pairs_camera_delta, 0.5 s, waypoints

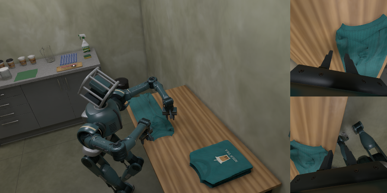R -1 319 1598, 0 69 72, -71 51 -49, 37. L 204 176 1776, 16 65 74, -98 1 19, 37. Base. Camera 2095, -10 -82 -56

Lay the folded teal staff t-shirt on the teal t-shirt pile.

R: position x=+8 y=-27 z=+81 rotation rx=+8.6 ry=+4.7 rz=+10.8 grip=+3 | L: position x=+9 y=+21 z=+13 rotation rx=+7.1 ry=-11.6 rz=-4.8 | base forward=+0 left=+0 turn_left=+0.0
